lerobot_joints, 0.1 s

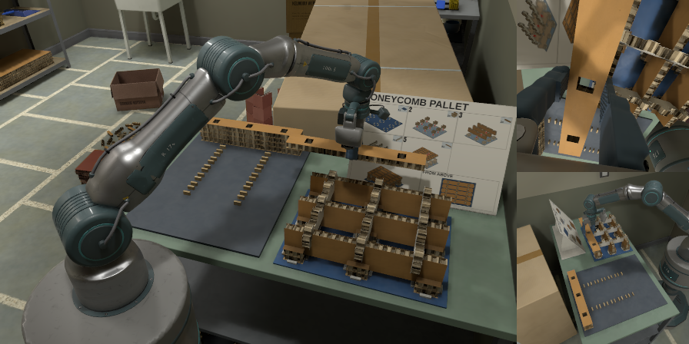R joints 44 50 62 1 66 -126, 544 -485 185, 3 0 -100, -99 15 -3, 52. Torso joints 186. Base. Camera -500 -481 872, 79 20 -58, 22 -98 -5
{"j1.pos": 43.8, "j2.pos": 50.0, "j3.pos": 62.4, "j4.pos": 1.3, "j5.pos": 66.3, "j6.pos": -125.8, "grip.pos": 57, "t1.pos": 186.2, "forward.pos": 0.0, "left.pos": 0.0, "turn_left.pos": 0.0}

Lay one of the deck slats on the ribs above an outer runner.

{"j1.pos": 47.7, "j2.pos": 52.4, "j3.pos": 60.2, "j4.pos": 1.1, "j5.pos": 66.1, "j6.pos": -129.5, "grip.pos": 51, "t1.pos": 186.2, "forward.pos": 0.0, "left.pos": 0.0, "turn_left.pos": 0.0}
